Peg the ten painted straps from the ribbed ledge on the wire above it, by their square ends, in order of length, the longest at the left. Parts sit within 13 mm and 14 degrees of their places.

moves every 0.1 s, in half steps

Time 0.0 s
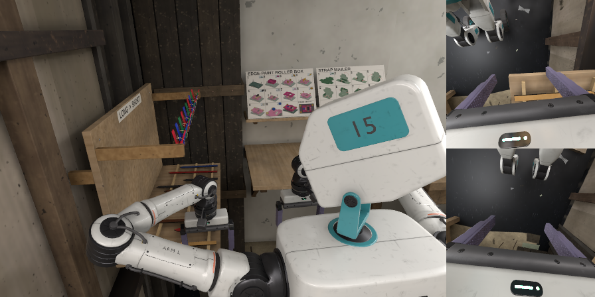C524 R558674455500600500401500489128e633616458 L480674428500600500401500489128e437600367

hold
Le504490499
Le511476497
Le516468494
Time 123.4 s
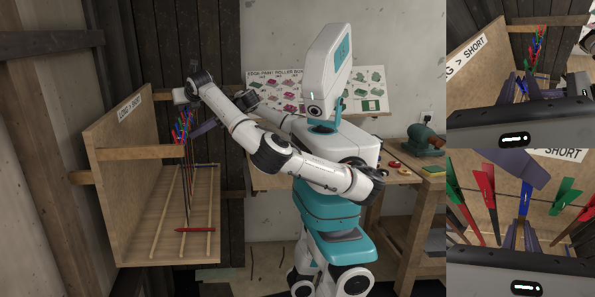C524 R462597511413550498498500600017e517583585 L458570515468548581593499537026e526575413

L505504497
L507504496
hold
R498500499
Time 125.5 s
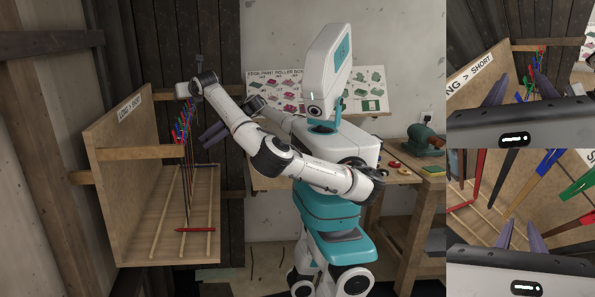C524 R471612525419555481451452573034e532594607 L459559520462531587592500540064e526576410

R506554578560440501500 L500502523498496499500
R503550582557442503500 L499502520498496499500
R501552583558442501500 L498504522
R500554587558444501500 L498504522498496499500
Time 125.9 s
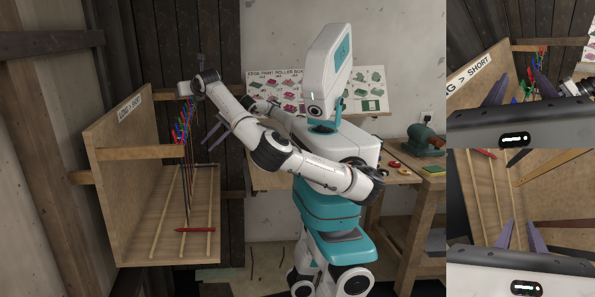C524 R472624543429564472430431520034e556604621 L459560525460533586591500542064e526574414

R500556587559442503500 L498506522498496499500e506484516
R500560587562440502500 L501504521498496499500
R498568588564438502500 L499504518498496499500
R497572590567434503500 L498504516
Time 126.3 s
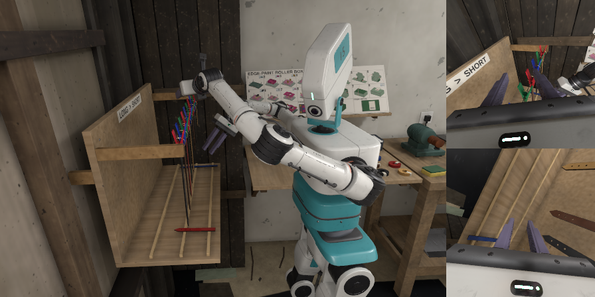C524 R472638562440576475437436456034e568608624 L459561530458534584589500545064e527571418

R497576590568432501500 L499504512498498499500
R498576588568434501500 L500502506
R496574586569434504500
R495568583565436503500
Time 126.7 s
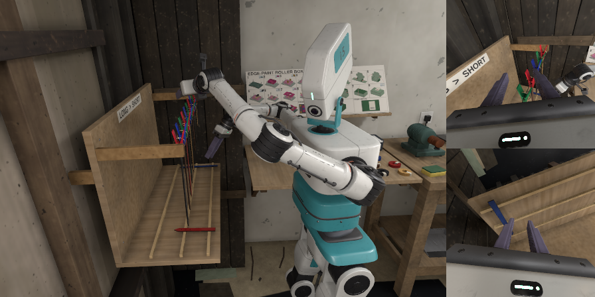C524 R471655582448585488474471408034e571609625 L459561531457535583589500546064e527570420

R493558575555444502500
R494548561545458501500
R494534538529474501500
R495522519515486500500 L500500500
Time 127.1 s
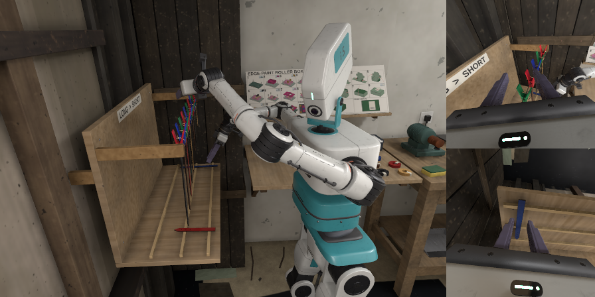C524 R470664593450587498501498400034e572609625 L459561531457535583589500546064e527570420

R498510508506494500500
R499502502
hold
hold
R496506499 L500506500499500498500
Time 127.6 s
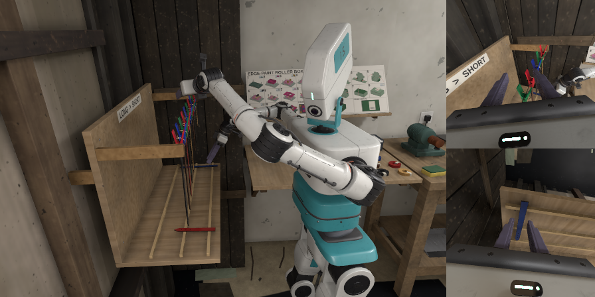C524 R470665594450587499503500400034e572609625 L459561531457535583589500546064e527570420

R490516497 L500512500495498497500
R486528496 L500520500489496495500
R486534498 L501524498486496492500
R490530499 L501528498486498492500
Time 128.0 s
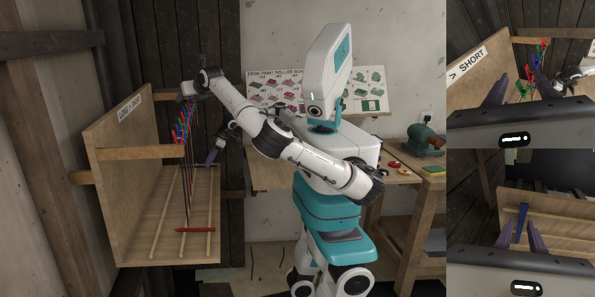C524 R467671593450587498503500400034e570610624 L459566531457544579588500548064e528569422

R494518498 L500530500491498496500
R498508501 L500526500
L501516498498500499500
R500500500
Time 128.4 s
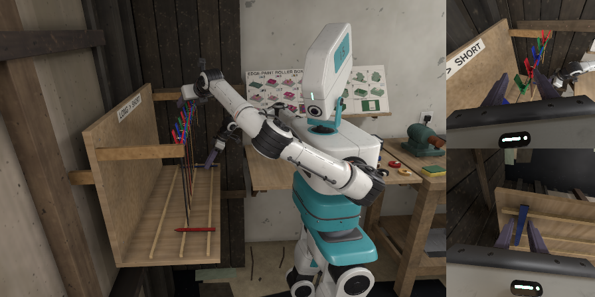C524 R466673593450587498503500400034e569610624 L459570531457547577588500548064e528569422

L500502500
hold
L500500500
R500500500500502500466 L500500500500500500460
L498500501500500500460
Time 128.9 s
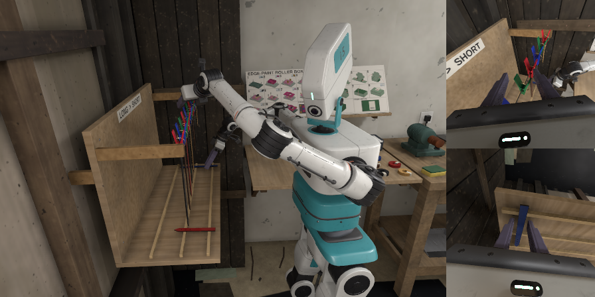C524 R466673593450587499502500400034e569610624 L459570531458547577588500548064e528569423

L496500501500500500460
L496500501
L496500499500500500460
L486502492500498500470
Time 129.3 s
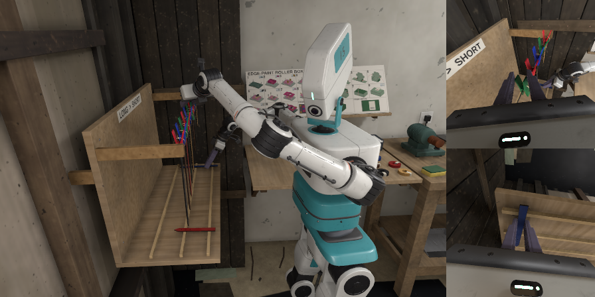C524 R466673593450587499502500400017e569610624 L458570531458547577588500548031e527569423

R499496498 L492502498
R502482494496504501500
R502466486487512501500
R506446469468532498500
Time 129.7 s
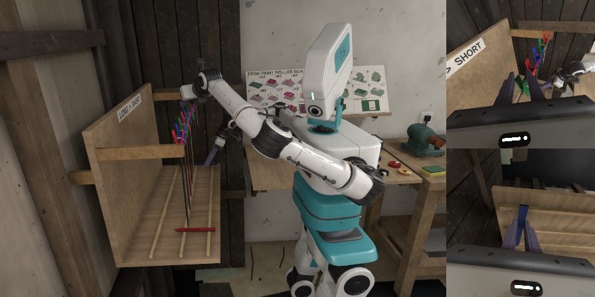C524 R467667591450586496494492400017e569609624 L458570531457547577587499549030e527569424

R509430449447552496500
R509420434435566497500
R509416428428572498500
R507414425426574499500
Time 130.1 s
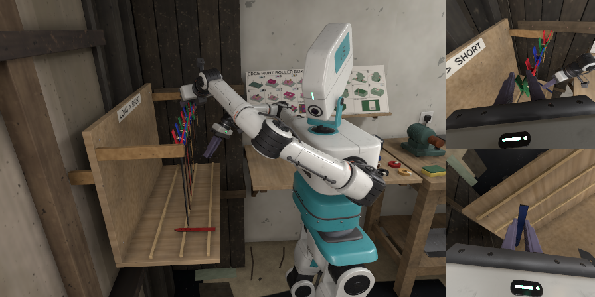C524 R469649576444581481449449431017e571609625 L458570531458547578587498549029e527569424

R507412425426572499500
R505414427428570498500
R504418429430566498500
R504424431434564499500
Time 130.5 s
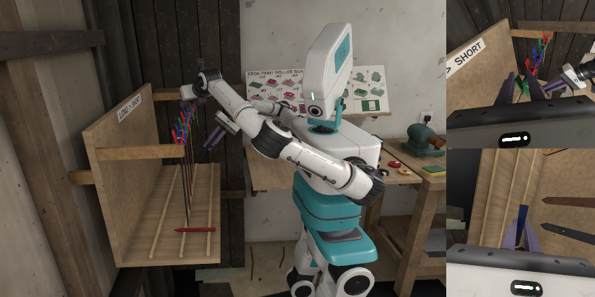C524 R471630560432568473430429498017e572608625 L458570531458547578587498549029e527569424

R505428433436562498500
R503432433438560498500
R499438434438560498500
R495446433438560498500e412474473
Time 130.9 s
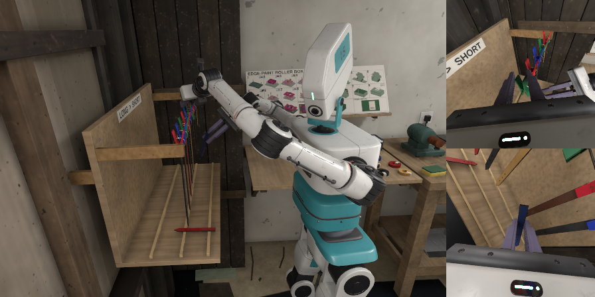C524 R472615545421557478443444559017e560606623 L458570531458547578587498549029e527569424

R489454433436562498500
R482460435436564498500
R473472439438560498500
R464482447442556499500
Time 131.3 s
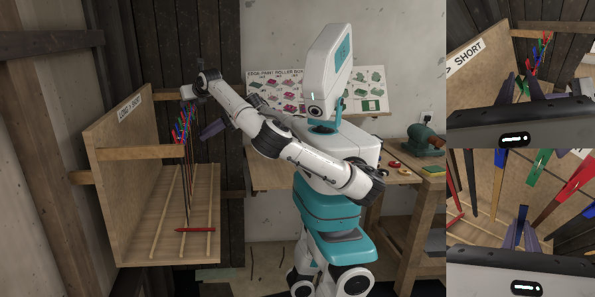C524 R468608532414551491479481596017e536598611 L458570531458547578587498549029e527570424

R465490460455544499500
R471490476471528499500
R482492491485514500500
R492498498
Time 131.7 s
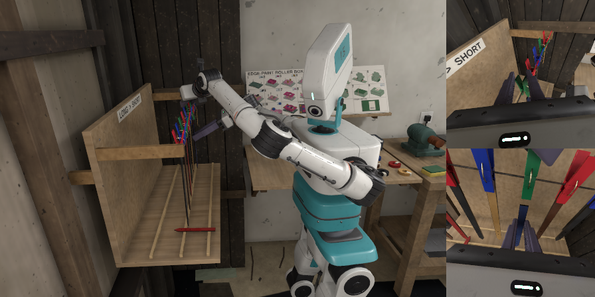C524 R463605527413550498498500600017e524596600 L458570531458547578587498549029e527570424

hold
hold
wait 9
R496492501
R496482501
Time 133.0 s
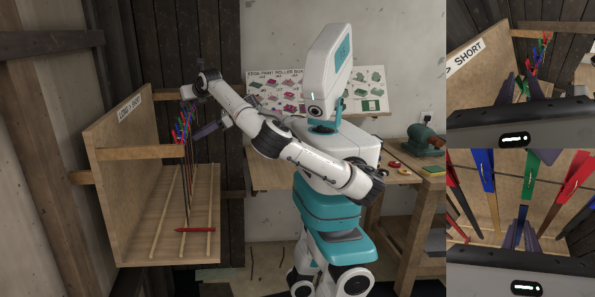C524 R462605527413550498497500600017e524595600 L458570531458547578587498549029e527570424

R496470499
R496462499
R496468501
R496482501
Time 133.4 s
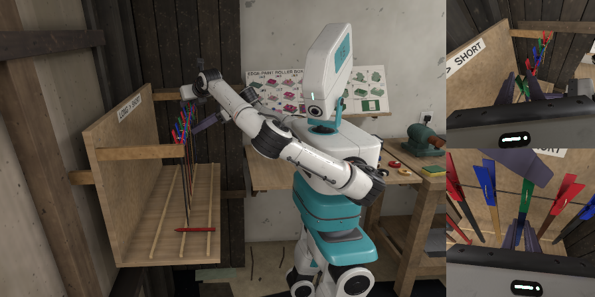C524 R462598527413550498497500600017e523592598 L458570531458547578587498549029e527570424

R496490501
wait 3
R498502499
hold
R496502499
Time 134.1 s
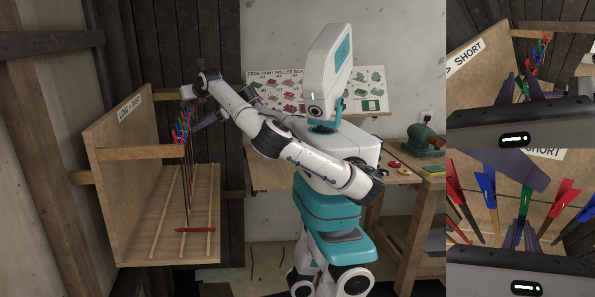C524 R462597527413550498497500600017e523592598 L458570531458547578587498549029e527570424

hold
R498502499
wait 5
L494502498497502503535
R496502501 L497502497
